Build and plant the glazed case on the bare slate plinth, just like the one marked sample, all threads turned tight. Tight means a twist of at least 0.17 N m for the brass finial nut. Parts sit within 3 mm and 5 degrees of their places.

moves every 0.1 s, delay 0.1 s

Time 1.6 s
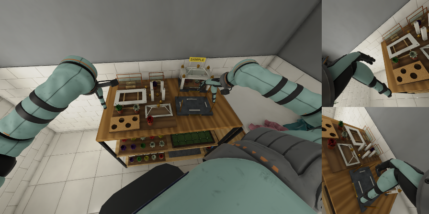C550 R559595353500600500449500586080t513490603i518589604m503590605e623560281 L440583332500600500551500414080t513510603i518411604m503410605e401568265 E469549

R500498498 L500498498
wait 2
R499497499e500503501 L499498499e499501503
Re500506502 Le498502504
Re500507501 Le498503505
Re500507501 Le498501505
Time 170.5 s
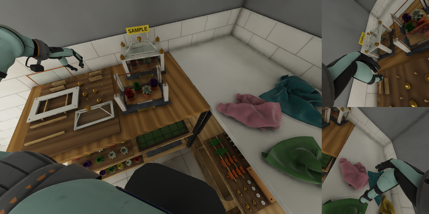C556 R600549288500600500514500599080t513490603i518589604m503590605e623517196 L401571360490597521438511422014t513474605i520447606m505447605e370554268 E520547

L461498513502483507500
L461500513502483508500
L461502513501483508500
L460504513500483507500
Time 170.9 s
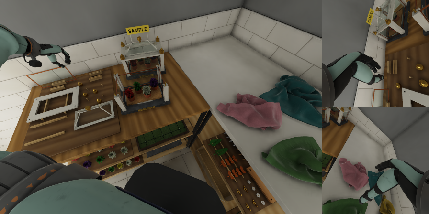C556 R600549288500600500514500599080t513490603i518589604m503590605e623517196 L383571366475595519460507409014t513474605i520447606m505447605e370551269 E520547

L460505513499483507500
L461507514499483508500
L462508514498483508500
L462509514498483508500
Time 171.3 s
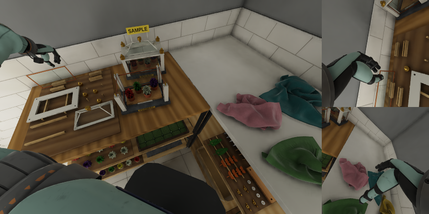C556 R600549288500600500514500599080t513490603i518589604m503590605e623517196 L365574372462592509484503401014t513474605i520447606m505447605e371545274 E520547

L461509514498483508500e513485526
L459508512498483507500e513507530
L458508513498483507500
L462511514498484508500
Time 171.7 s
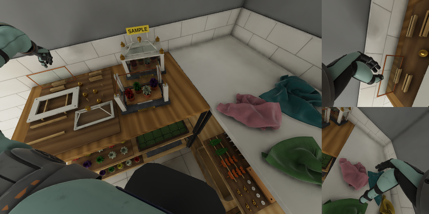C556 R600549288500600500514500599080t513490603i518589604m503590605e623517196 L347578378453588494510498401014t513474605i520447606m505447605e377541285 E520547

L466511514498485508500
L475512510498489506500
L488513506499494504500
L495510502500497503500
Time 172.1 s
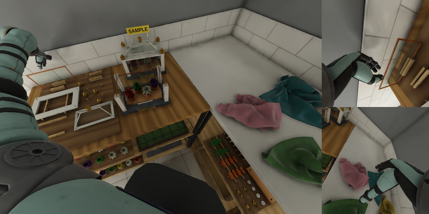C556 R600549288500600500514500599080t513490603i518589604m503590605e624517195 L332584383449583480531496405014t513474605i520447606m505447605e389550302 E520547

hold
L500500498500500502500
hold
L501498499
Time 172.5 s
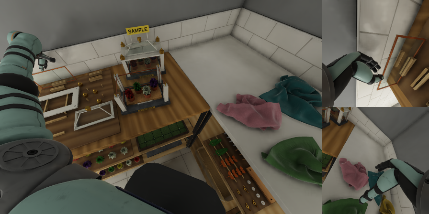C556 R600549288500600500514500599080t513490603i518589604m503590605e623517195 L330587384447582478534497406014t513474605i520447606m505447605e392551306 E520547

L501501499501500500500
L502509498502500501500
L502514497502500501500t500495500i500506500m500505500
L500514497502500500500
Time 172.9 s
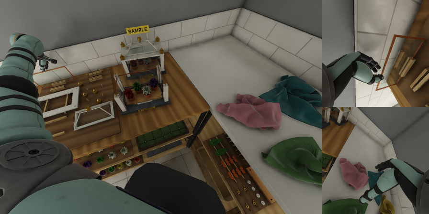C556 R600549288500600500514500599080t513490603i518589604m503590605e623517195 L330590384446582479534498406014t513474605i520447606m505447605e391552304 E520547

L500509498t500495500i500506500m500505500
Lt500495500i500506500m500505500
L501499499t500495500i500506500m500505500
Lt500495500m500505500
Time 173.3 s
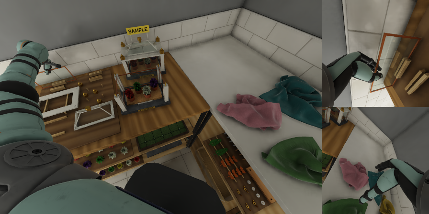C556 R600549288500600500514500599080t513490603i518589604m503590605e624517196 L330594384446582480534500406003t513469605i520454606m505453605e390555303 E520547

L501498498t500494498i499505498m500503498
Lt502482492i497510495m499507495
Lt504471484i496514493m499511492
L501493499t505468482i496514493m499512493
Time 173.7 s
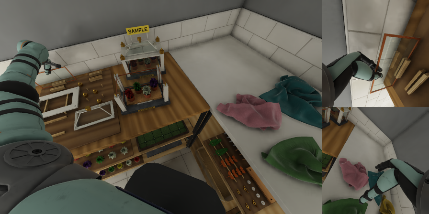C556 R600549288500600500514500599080t513490603i518589604m503590605e623517196 L330594384446582480534500406000t513468605i520457606m506456605e390555303 E520547

L501483498t505467482i496515492m499512493
L506473496i498516492
L516466493t506469483m501513493
L527466489501501500500
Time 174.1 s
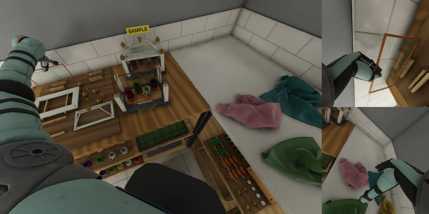C556 R600549288500600500514500599080t513490603i518589604m503590605e624517195 L331589384446582480534500406000t512466604i520457606m505456604e388553301 E520547

L538472485501501500500
L545477482501501500500e483475476
Re499499501 L548478482501501500500e489469479
L548478482
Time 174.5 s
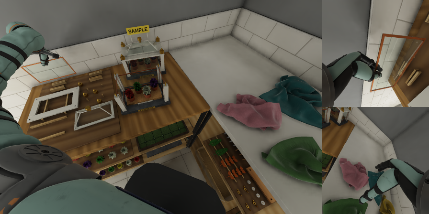C556 R600549288500600500514500599080t513490603i518589604m503590605e624517196 L347577379445582483532502405000t512466604i521458605m504456605e380544290 E520547

L548478482501500499500
L547479482
L547479482501501499500
L547480482501501500500
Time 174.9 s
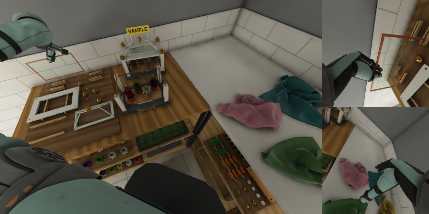C556 R600549288500600500514500599080t513490603i518589604m503590605e623516196 L368568372444582485531504405000t512466604i521458605m504456605e379529284 E520547

L547481481
L547483481501500499500
L547485481501501499500
L548486481
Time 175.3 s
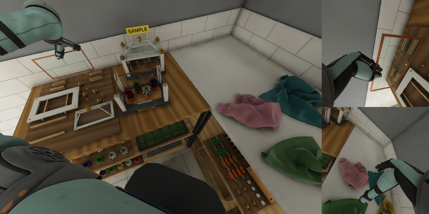C556 R600549288500600500514500599080t513490603i518589604m503590605e623516196 L389561364443582488530507405000t512466604i521458605m504456605e379526285 E520547

L549488482501500500500
L550489482501501500500
L551490482501501500500
L549492483501501500500e521485524
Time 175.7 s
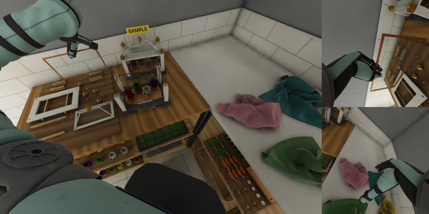C556 R600549288500600500514500599080t513490603i518589604m503590605e623516196 L410556356443582490528508404000t512466604i521458605m504456605e383532293 E520547

L547493484501501500500e524473521
L546494484501501500500e528465519
L547495483501501500500e534463519
L549496481501501500500e539462518
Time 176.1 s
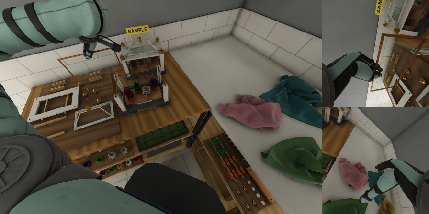C556 R600549288500600500514500599080t513490603i518589604m503590605e623516196 L431554350442581493526511404000t512466604i521458605m504456605e393522303 E520547

L550497481501501500500i494517492e544460515
L550497482501501500500e549462512
L549497482e553465508
L548498482501501499500e555467503
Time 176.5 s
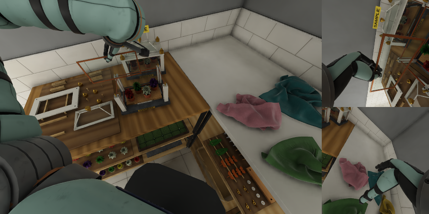C556 R600549288500600500514500599080t513490603i518589604m503590605e623516196 L453553342441581496524513404000t512466604i520457606m504456605e412504309 E520547

L545501483502501499500e554471498
L536505486e548479496
L520511492e530490498
L506513497500501499500e514499502
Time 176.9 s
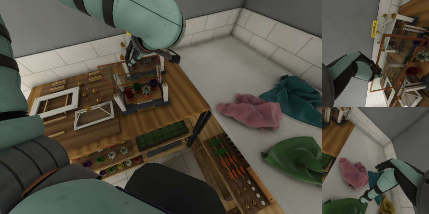C556 R600549287500600500514500599080t513490603i518589604m503590605e623516196 L472555335441581498524515404000t512466604i520457606m504456605e436491308 E520547

L498508499e504503503
hold
L498499499
hold
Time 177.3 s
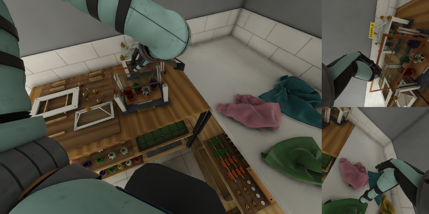C556 R600550288500600500514500599080t513490603i518589604m503590605e623516196 L474559335441581498523515404000t512466604i520457606m504456605e440491309 E520547

hold
hold
L498499500
hold
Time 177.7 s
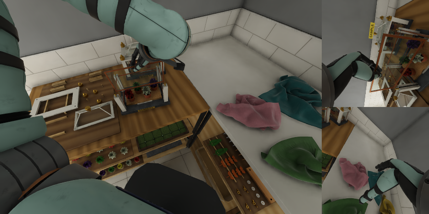C556 R600550288500600500514500599080t513490603i518589604m503590605e623516196 L474559335441581498523515404000t512466604i520457606m504456605e439491309 E520547

hold
hold
L498502500499499500500
L498506501497498500500
L498508501497498500500
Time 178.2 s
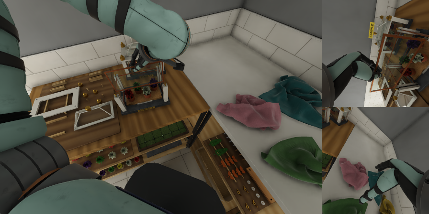C556 R600550288500600500514500599080t513490603i518589604m503590605e623516196 L474560335441581497524514404000t512466604i520457606m504456605e439491309 E520547

L498509500
L499505499
hold
L499499498
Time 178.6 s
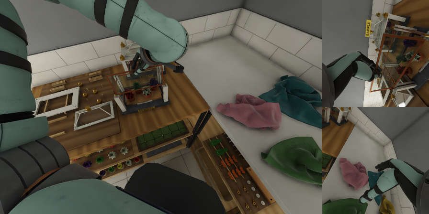C556 R600550288500600500514500599080t513490603i518589604m503590605e623516195 L474564335441581494525511404000t512466604i520457606m504456605e440493311 E520547

hold
hold
hold
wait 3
L499500499
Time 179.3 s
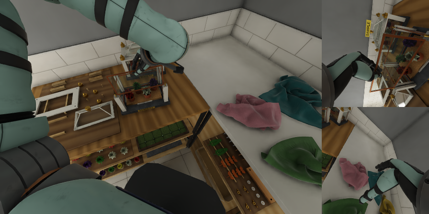C556 R600550288500600500514500599080t513490603i518589604m503590605e623516196 L474564335441581494525511404000t512466604i520457606m504456605e440493311 E520547

L499502500
L499503500
L498502499
Lt506469482i495518491m500514492
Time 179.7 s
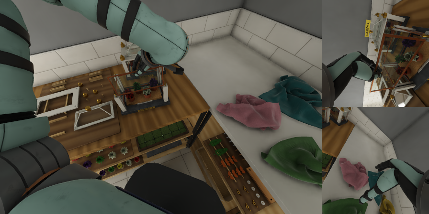C556 R600550288500600500514500599080t513490603i518589604m503590605e623516196 L474565335441581494525511404000t512466604i520457606m504456605e441494311 E520547

L499499499
hold
hold
L499505499
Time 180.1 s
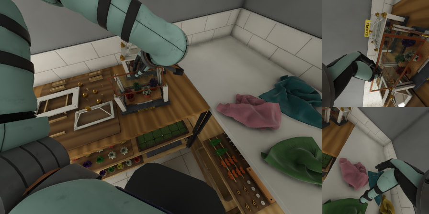C556 R600550288500600500514500599080t513490603i518589604m503590605e623516196 L474565335441581494525511404000t512466604i520458606m505456605e441494312 E520547

L499513499
L499520500
L499527500e507519513
L499532499e508523515
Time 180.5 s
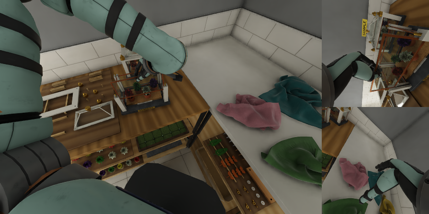C556 R600550288500600500514500599080t513490603i518589604m503590605e623516196 L474573335441581494525511404000t512466604i520458606m505456605e443497314 E520547

L499535499e510523514
L499531499e509522512
L499524499t504476488i496513494m499510495e506520510
L499517499t501491497i499505498m500504498
